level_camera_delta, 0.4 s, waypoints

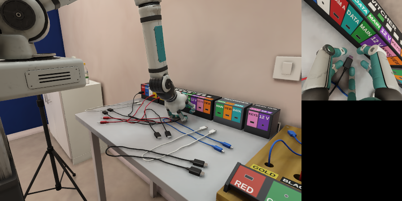R 153 318 832, 48 68 55, 58 22 -78, 52, tips 0 -34 147, 33 -11 147, 20 28 147, -19 28 146, -32 -11 146. Base. Camera 350, -1 29 96, 100 3 0

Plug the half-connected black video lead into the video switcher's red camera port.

R496506496500500500474t500517500i484506500m490485500r501497500l503502500
